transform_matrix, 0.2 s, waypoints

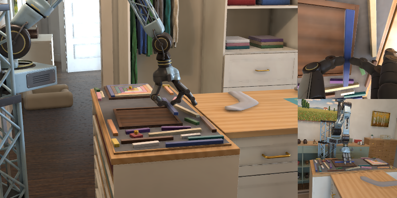R 526 -437 69, 9 -8 -99, 76 -64 12, 13, tips 0 -20 158, 30 113 166, 0 16 160, -30 106 170. Base. Camera -916 -1480 575, 75 60 -26, 63 -78 0
matrix: 0.646 0.757 0.094 0.526 0.763 -0.641 -0.081 -0.437 -0.001 0.124 -0.992 0.069; gripper: 0.013; thumb: 0.000 -0.020 0.158; index: 0.030 0.113 0.166; middle: 0.000 0.016 0.160; ring: -0.030 0.106 0.170
base: 0.000 0.000 0.000

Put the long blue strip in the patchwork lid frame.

matrix: 0.653 0.752 0.093 0.530 0.758 -0.648 -0.081 -0.435 -0.001 0.124 -0.992 0.052; gripper: 0.000; thumb: 0.000 -0.017 0.157; index: 0.030 0.114 0.166; middle: 0.000 0.012 0.158; ring: -0.030 0.105 0.171
